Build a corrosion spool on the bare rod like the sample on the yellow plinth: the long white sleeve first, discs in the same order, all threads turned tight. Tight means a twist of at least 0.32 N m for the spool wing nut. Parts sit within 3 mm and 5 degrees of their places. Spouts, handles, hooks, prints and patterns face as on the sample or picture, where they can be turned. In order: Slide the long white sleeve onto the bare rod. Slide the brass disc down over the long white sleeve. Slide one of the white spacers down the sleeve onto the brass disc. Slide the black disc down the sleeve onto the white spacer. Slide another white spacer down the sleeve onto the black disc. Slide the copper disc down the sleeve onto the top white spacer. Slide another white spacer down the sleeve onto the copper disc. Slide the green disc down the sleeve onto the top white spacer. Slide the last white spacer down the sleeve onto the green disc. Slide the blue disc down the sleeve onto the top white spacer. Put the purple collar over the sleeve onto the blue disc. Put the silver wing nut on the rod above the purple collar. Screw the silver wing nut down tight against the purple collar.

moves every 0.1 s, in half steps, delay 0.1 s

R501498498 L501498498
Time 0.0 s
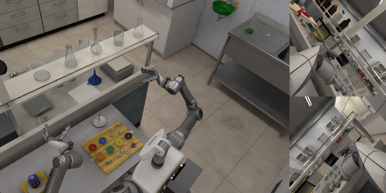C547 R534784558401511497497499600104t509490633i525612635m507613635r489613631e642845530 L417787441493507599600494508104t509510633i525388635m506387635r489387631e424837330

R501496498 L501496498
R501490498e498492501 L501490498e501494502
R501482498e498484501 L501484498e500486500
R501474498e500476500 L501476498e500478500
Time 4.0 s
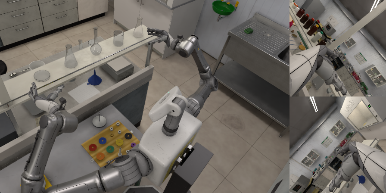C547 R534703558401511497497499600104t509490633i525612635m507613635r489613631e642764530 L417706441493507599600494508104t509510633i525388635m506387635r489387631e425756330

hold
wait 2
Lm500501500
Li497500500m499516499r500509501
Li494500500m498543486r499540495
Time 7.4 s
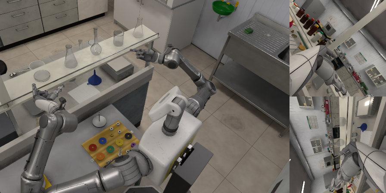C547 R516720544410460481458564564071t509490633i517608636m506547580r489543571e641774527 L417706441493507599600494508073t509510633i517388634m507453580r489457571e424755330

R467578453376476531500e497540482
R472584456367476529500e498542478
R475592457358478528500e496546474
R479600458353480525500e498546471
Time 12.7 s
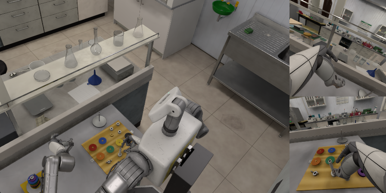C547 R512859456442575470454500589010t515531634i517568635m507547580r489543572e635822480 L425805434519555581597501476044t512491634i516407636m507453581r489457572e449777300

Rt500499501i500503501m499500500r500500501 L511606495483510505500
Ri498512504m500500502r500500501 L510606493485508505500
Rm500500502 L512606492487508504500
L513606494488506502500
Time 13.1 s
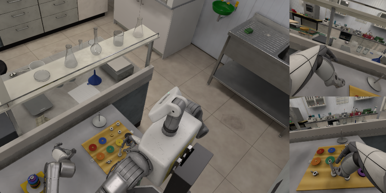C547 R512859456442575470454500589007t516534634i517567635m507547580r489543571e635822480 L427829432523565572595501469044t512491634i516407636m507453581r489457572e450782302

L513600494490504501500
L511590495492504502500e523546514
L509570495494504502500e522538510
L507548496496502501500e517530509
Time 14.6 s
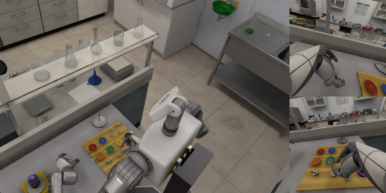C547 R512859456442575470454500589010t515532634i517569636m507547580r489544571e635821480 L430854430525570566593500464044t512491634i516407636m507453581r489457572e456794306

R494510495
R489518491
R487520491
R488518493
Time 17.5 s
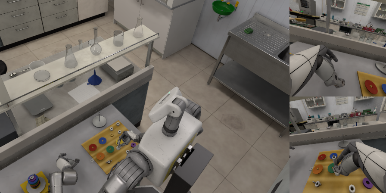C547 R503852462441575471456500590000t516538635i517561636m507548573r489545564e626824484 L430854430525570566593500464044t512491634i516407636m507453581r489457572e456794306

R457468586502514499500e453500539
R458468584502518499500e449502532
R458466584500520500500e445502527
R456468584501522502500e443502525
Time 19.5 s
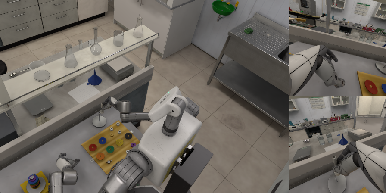C547 R469836521435575494491500600000t516538635i517561636m507548573r489545564e588821506 L430854430525570566593500464044t512491634i516407636m507453581r489457572e456794306

R489510497
R498512501
R504516501 L504498501
R504520501e502500499
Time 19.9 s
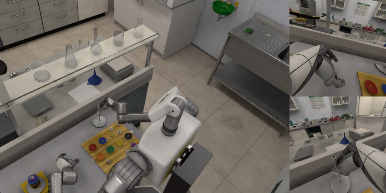C547 R464838521435575494491500600000t516538635i517561636m507548573r489545564e585821505 L430854430525570566593500464044t512491634i516407636m507453581r489457572e456794306

R502534499e505502496
R502550501e505506488
R504560501e506510484
R504562499e505512482
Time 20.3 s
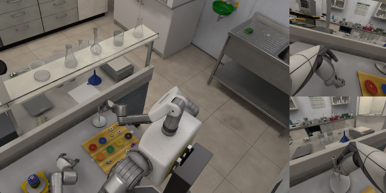C547 R464846521435575494491500600000t516538635i517561636m507548573r489545564e587822503 L430855431525570566593500464044t512491634i516407636m507453581r489457572e456794306

R502562499e501512481
R502560499e501510481
R504548501
R504534499t501506498i501494498m500500499
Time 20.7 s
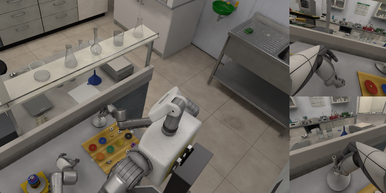C547 R464860521435575494491500600000t516538635i517561636m507548573r489545564e588824499 L430854431525570566593500464044t512491634i516407636m507453581r489457572e456794306

R502518499t500502499i500498499
Rt500499500i500501500m500500501
Rm500500501
Rt500499500i500501500
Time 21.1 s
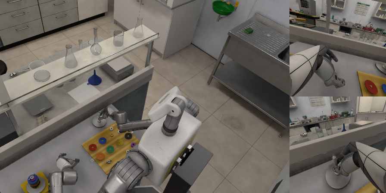C547 R464865521435575494491500600001t516538635i517562636m507548572r489545564e588825497 L430855431525570566593500464044t512491634i516407636m507453581r489457572e456794306

Rt500499500i500501500
Rt500497500i500503500
Rt499495500i499506500m500500502r500499502
Rt499497500r500499504
Ri499502499m500500502r500499505
Rm500500502r500500504
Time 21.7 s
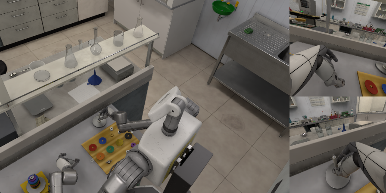C547 R464865521435575494491500600009t516533635i517568636m507548575r489544566e588825497 L430855431525570566593500464044t512491634i516407636m507453581r489457572e456794306

Rt500501500m500500502r500500503
Rm500500502
Rm500500502
hold
Rm500500502
hold
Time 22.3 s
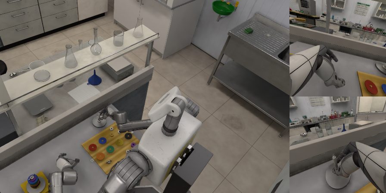C547 R464865521435575494491500600008t516533635i516568635m507548579r489543571e588825497 L430855431525570566593500464044t512491634i516407636m507453581r489457572e456794306

R504496501m500499501
R517482501
R532468501t500499499i500501500
R549454498t499495499i500505500e543490516
R563450487t499492499i500508500e555490515
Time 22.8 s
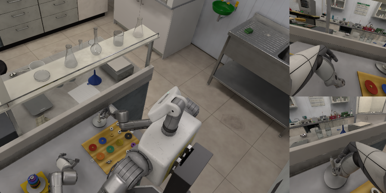C547 R468860521435575494491500600008t516533634i516568635m507547580r489543571e591825498 L430855431525570566593500464044t512491634i516407636m507453581r489457572e456794306

R572466462500498500500t498490500i499510500e563496496
R575488438500496500500t498489500i499511500e570504475
R577502423500494500500t498489500i500511500e573506464
R577508416500494500500t498489500i500511500e573506459
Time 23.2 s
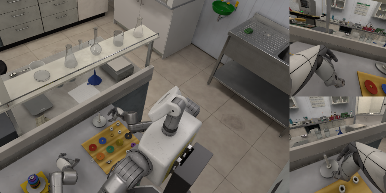C547 R483854512435575493489500599027t514521634i516581635m507547580r489543571e604824497 L430854431525570566593500464044t512491634i516407636m507453581r489457572e456794306

R577510414500492500500t498492500i500508500e575502459
R577510414498490501500e575496459
R575514415498490501500e574492455
R573520417500492500500e570490454
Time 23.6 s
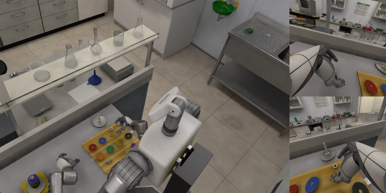C547 R499856494435576489483500599041t512511634i516591635m507547580r489543571e621825488 L430854431525570566593500464044t512491634i516407636m507453581r489457572e456794306

R561532425500494500500e557492454
R546544438e542496458
R522548462498496501500
R504544484
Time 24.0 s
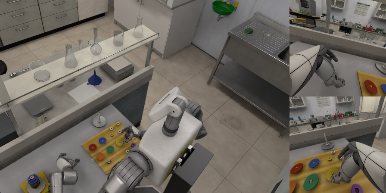C547 R511864479436576487480500598042t512511634i516591635m507547580r489543571e633823478 L430854430525570566593500464044t512491634i516407636m507453581r489457572e456794306

R497526497
R500508500
hold
hold
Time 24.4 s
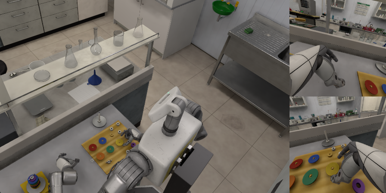C547 R510869478436576486479500598042t512511634i516591635m507547580r489543571e633824476 L430855431525570566593500464044t512491634i516407636m507453581r489457572e456794306

R495508497
R487518498
R482520497
R485518498
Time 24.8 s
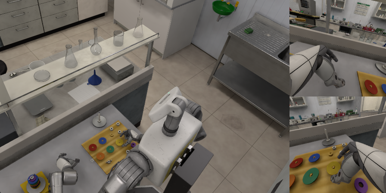C547 R508871478436576486479500598042t512511634i516591635m507547580r489543571e631825476 L430854431525570566593500464044t512491634i516407636m507453581r489457572e456794306

R487516498
R491514497e484506503
hold
R500502500
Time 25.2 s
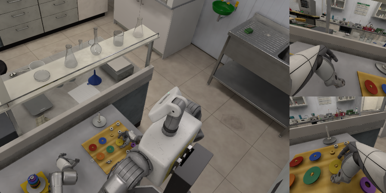C547 R505875477436576486479500598042t512511634i516591635m507547580r489543571e628826475 L430855431525570566593500464044t512491634i516407636m507453581r489457572e456794306

hold
Rt500503500i500496500
Rt501505500i501495500
Ri500495500
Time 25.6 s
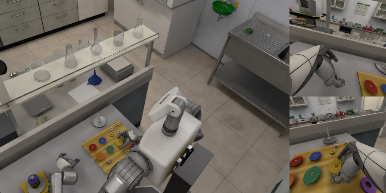C547 R505875477436576486479500598039t512512634i516589635m507547580r489543571e628827475 L430855431525570566593500464044t512491634i516407636m507453581r489457572e456794306

Ri500495500
Ri500495500
Rt500501500i500495500
Rt499499500i500499500
Rt500504500i501496500m500500498r500500499
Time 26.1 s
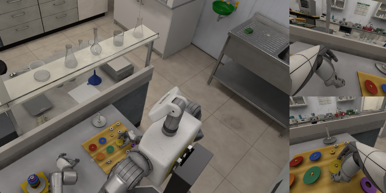C547 R505875477436576486479500598034t513515634i516583635m507547580r489543571e628827475 L430855431525570566593500464044t512491634i516407636m507453581r489457572e456794306

Rt500505500m500500496r500500497
Rt500507499i500494499
Rt500506499m500500497r500500497
Ri500494499m500500497r500500497
Rm500500497r500500497
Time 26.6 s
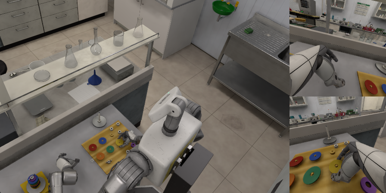C547 R505875477436576486479500598033t513515634i516582635m507547576r489543568e628827475 L430855431525570566593500464044t512491634i516407636m507453581r489457572e456794306

R502488499m500500497r500501498
R502468499
R498452507t500506500m500501499r500501499
R490442516e489498520
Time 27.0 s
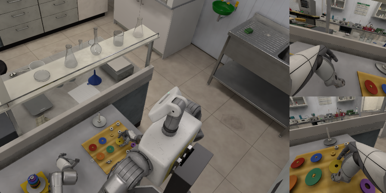C547 R505870477436576486479500598033t513515634i516582635m507547572r489544565e628826475 L430855431525570566593500464044t512491634i516407636m507453581r489457572e456794306

R474442531e472502533
R454446549501502502500e452504542
R440450564501504502500e436506544
R434450572500506500500e426504545
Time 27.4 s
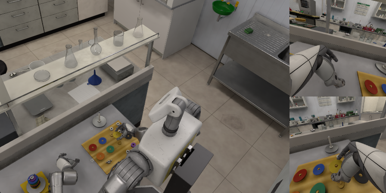C547 R497859485435575487480500598033t513515634i516582635m507548572r489545564e623827481 L430854431525570566593500464044t512491634i516407636m507453581r489457572e456794306

R433452574502508499500e421502544
R431454575502510499500e417500544
R429458576500510500500e417496544
R429464578500510500500e418490541
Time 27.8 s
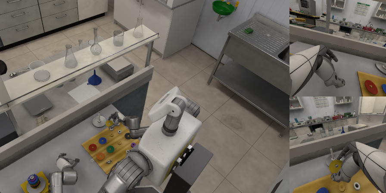C547 R484851499435576490485500599033t513515634i516582635m507548572r489545564e607827491 L430855431525570566593500464044t512491634i516407636m507453581r489457572e456794306

R433478576e425488537
R437496569500506500500e434488530
R450508555e448490522
R469512536e468492512
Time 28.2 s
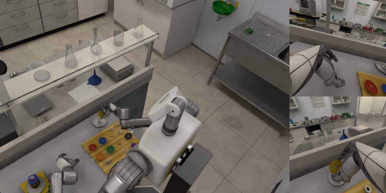C547 R469847515435576493490501599033t513515634i516582635m507548572r489545564e591825499 L430855431525570566593500464044t512491634i516407636m507453581r489457572e456794306

R485516521502502501500e484498503
R497520509
R502518501
hold
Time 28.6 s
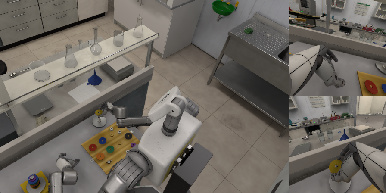C547 R463851521435576494491500600033t513515634i516582635m507548572r489545564e586824500 L430855431525570566593500464044t512491634i516407636m507453581r489457572e456794306

hold
hold
R502500501
R503504503
R503508503
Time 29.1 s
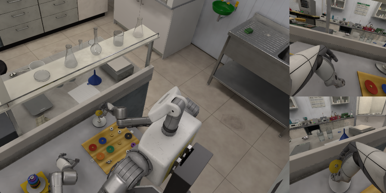C547 R464852521435576494491500600033t513515634i516582635m507548572r489545564e587824499 L430855431525570566593500464044t512491634i516407636m507453581r489457572e456794306

R502512501
R502518499
R502528499
R502542499e502504491
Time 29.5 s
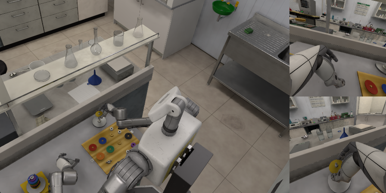C547 R463855521435576494491500600033t513515634i516582635m507548572r489545564e587825498 L430855431525570566593500464044t512491634i516407636m507453581r489457572e456794306

R504554501e501506489
R504560501e499508484
R502560499e497508482
R502548499499500502500
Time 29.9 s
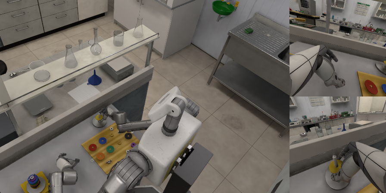C547 R463867521435576494491500600033t513515634i516582635m507548572r489545564e587826496 L430854431525570566593500464044t512491634i516407636m507453581r489457572e456794306

R504534499t500504500i501496500
R504518501500500500500t500501500i500499500
Rt500499500i499500500
Ri500501500
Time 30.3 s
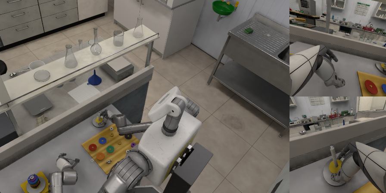C547 R464874521434575494491500600034t513515634i516582635m507548572r489545564e586828493 L430855431525570566593500464044t512491634i516407636m507453581r489457572e456794306

R502498499t500499500i500501500
Rt500499500i500501500
Rt499497500i500503500
Rt499496500i500503500
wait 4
R517484501
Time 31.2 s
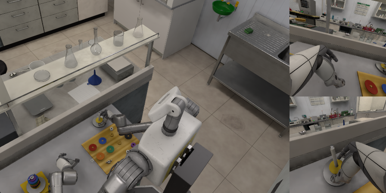C547 R463874521434575494491500600040t512510634i516586635m507548572r489545564e586828493 L430855431525570566593500464044t512491634i516407636m507453581r489457572e456794306

R532466503t500501500i500498500m500499508r500499507
R551452503t501505500i501495500e550490521
R567448501t501508500i500491500e563488521
R586456495500502500500t501510500i500495500e579490506
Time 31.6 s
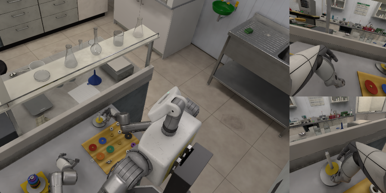C547 R469868521434575494491500600037t512512634i516584635m507547578r489544570e593827495 L430855431525570566593500464044t512491634i516407636m507453581r489457572e456794306

R600470487501506502500t501508500i500495500e591492490
R609482482501510502500t501508500i500496500e597494475
R611492479501514502500t499499500e593494464
R599510481501512502500t500503499i501492499m500500498r500500498e584494458
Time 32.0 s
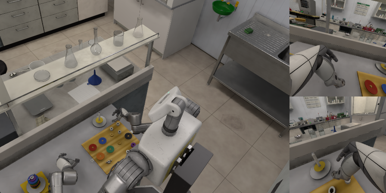C547 R492860519434575498496500600022t514523634i516576635m507547580r489544571e612825493 L430855431525570566593500464044t512491634i516407636m507453581r489457572e456794306

R580528482499510502500t500502500i500499500m500500501r500500501e566494457
R545540491t500502500i500499500r500500501e532502467
R511540497501504502500t500505499i500497499m500500499r500500499e502508479
R498526501t500502500i499501500m499501500r500499500
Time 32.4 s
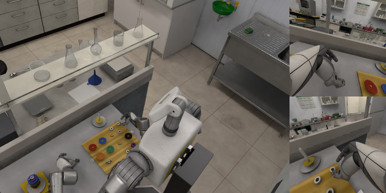C547 R505865516433574501502500600019t514524634i517573635m507546580r489544571e626824485 L430854431525570566593500464044t512491634i516407636m507453581r489457572e456794306

R499510498r500500501
Ri500503501r500500501
Ri500501500m500500501
R502500499
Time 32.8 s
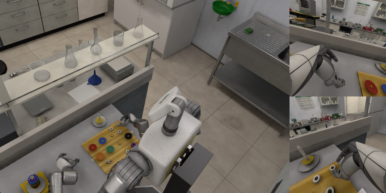C547 R505869516432574502503500600018t515526634i516575636m506547580r489543571e625825484 L430855431525570566593500464044t512491634i516407636m507453581r489457572e456794306

R494508502
R485516500
R483518499
R485516500
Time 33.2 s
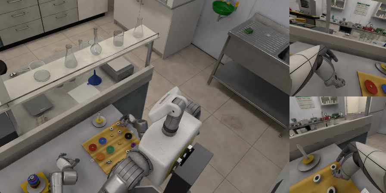C547 R503871516432574502503500600018t515526634i516574635m507547580r489543571e623826483 L430855431525570566593500464044t512491634i516407636m507453581r489457572e456794306

R487514500
R490514501
R494508500
hold
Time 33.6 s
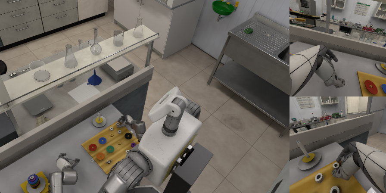C547 R500875516432574502503500600018t515526634i516574635m507547580r489543571e619827482 L430854431525570566593500464044t512491634i516407636m507453581r489457572e456794306

hold
Rt501502500i500499500
Rt501505500i500496500
hold
Rt501504500i500496500
Rt501504500i500496500
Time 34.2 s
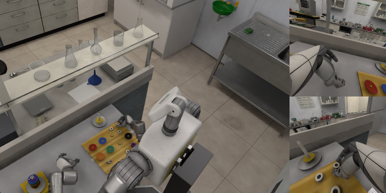C547 R499875516432574502503500600014t515530634i517572635m507547580r489543571e619827482 L430855431525570566593500464044t512491634i516407636m507453581r489457572e456794306

Ri500496500
Rt501504500i500495500
Rt500503499i500496499m500500499r500500499
Rt500505498i500495498m500500496r500500497
Rt500505498r500500497
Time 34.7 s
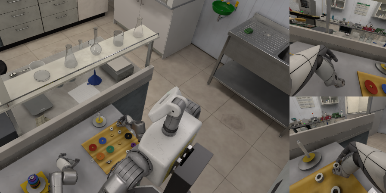C547 R499875516432574502503500600009t516533634i516568636m507547580r489544571e619827482 L430854431525570566593500464044t512491634i516407636m507453581r489457572e456794306

Rt501508499i501494499m500500497r500500497
Rt501507499m500500497r500500497
hold
R502496501t500506498i501493498m500500497r500501497
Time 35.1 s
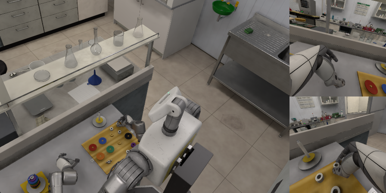C547 R499875516432574502503500600008t516534634i517568636m507548576r489544567e619827482 L430855431525570566593500464044t512491634i516407636m507453581r489457572e456794306

R502480501e500496513
R502462499e501494516
R496448501e497494518
R489438503t500507499m500500498r500501499e489494520
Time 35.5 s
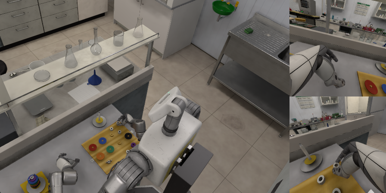C547 R499871516432574502503500600008t516533634i517567635m507548573r489545564e620827484 L430855431525570566593500464044t512491634i516407636m507453581r489457572e456794306

R476428505500498500500e477496528
R462424507500494500500e463496536
R445422512500490500500e445494548
R431426514500488500500e433490554
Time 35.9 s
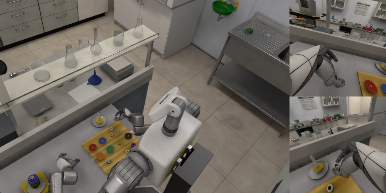C547 R493854517432574500501500600008t516533635i517567635m507548571r489546563e615826490 L430855431525570566593500464044t512491634i516407636m507453581r489457572e456794306

R421446515500488500500e422490546
R421468515500490500500e421492536
R435486513500494500500e434496522
R455496509e452498512
